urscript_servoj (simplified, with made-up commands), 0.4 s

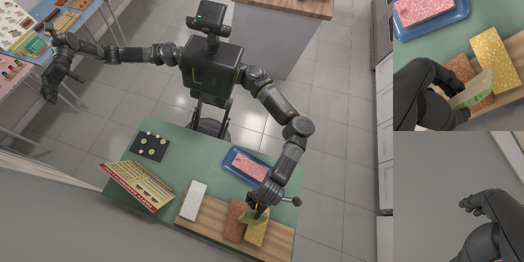R joints 69 73 -18 94 -81 59 -107, 478 -373 1475, 43 88 -18, 90 -43 5, 96, tips 15 -12 123, 21 106 124, 4 106 125, -13 107 122, -28 104 102. L joints 94 51 -85 68 -94 91 23, 586 426 1121, 70 9 -71, 70 9 71, 12, tips 15 -33 125, 24 -59 125, 6 -59 125, -10 -40 65, -21 -39 59. Torso joints 388. Base. Camera 684 213 1993, -38 -17 -91, -37 93 -2
right: servoj([1.2053, 1.2752, -0.3100, 1.6380, -1.4061, 1.0366, -1.8715])
right: rq_move(0)
right: set_thumb([0.015, -0.012, 0.123])
right: set_index([0.021, 0.106, 0.124])
right: set_middle([0.004, 0.106, 0.125])
right: set_ring([-0.013, 0.107, 0.122])
right: set_little([-0.028, 0.104, 0.102])
left: servoj([1.6448, 0.8936, -1.4772, 1.1822, -1.6431, 1.5957, 0.4096])
left: rq_move(224)
left: set_thumb([0.015, -0.033, 0.125])
left: set_index([0.024, -0.059, 0.125])
left: set_middle([0.006, -0.059, 0.125])
left: set_ring([-0.010, -0.040, 0.065])
left: set_little([-0.021, -0.039, 0.059])
set_torso([0.388])
set_base([0.000, 0.000, 0.0000])

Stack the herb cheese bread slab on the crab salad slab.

right: servoj([1.2043, 1.2761, -0.3094, 1.6372, -1.4060, 1.0365, -1.8716])
left: servoj([1.6460, 0.8929, -1.4770, 1.1839, -1.6431, 1.5963, 0.4099])
left: rq_move(232)
left: set_thumb([0.015, -0.034, 0.124])
left: set_index([0.023, -0.058, 0.125])
left: set_middle([0.006, -0.058, 0.125])
left: set_ring([-0.010, -0.040, 0.064])
set_base([0.000, -0.001, -0.0005])
